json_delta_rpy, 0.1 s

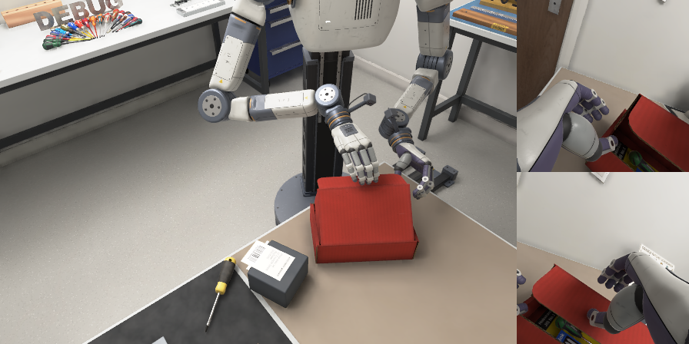R 469 -10 182, 51 20 -84, 84 10 53, 42, tips 16 19 124, 21 76 126, 4 76 125, -13 77 121, -28 79 109. L 460 106 109, 75 -50 -43, -61 -77 -18, 34, tips 15 -21 124, 21 -70 126, 4 -69 125, -13 -71 122, -27 -69 110. Base. Camera 1159 -273 864, -74 -1 -68, 6 100 -7

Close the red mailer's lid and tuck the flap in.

{"right": {"position": {"x": -0.1, "y": -0.4, "z": -1.0}, "grip": 0.47, "thumb": {"thumb_x": -0.8, "thumb_y": -1.1, "thumb_z": -0.2}}, "left": {"position": {"x": -0.3, "y": 13.2, "z": 3.7}, "rotation": {"roll": 1.3, "pitch": 2.9, "yaw": -1.9}, "grip": 0.42, "thumb": {"thumb_x": -0.1, "thumb_y": 1.2, "thumb_z": -0.1}, "middle": {"middle_x": 0.0, "middle_y": -2.4, "middle_z": 0.3}, "ring": {"ring_x": 0.0, "ring_y": -1.5, "ring_z": 0.1}, "little": {"little_x": 0.2, "little_y": -2.1, "little_z": -0.3}}}
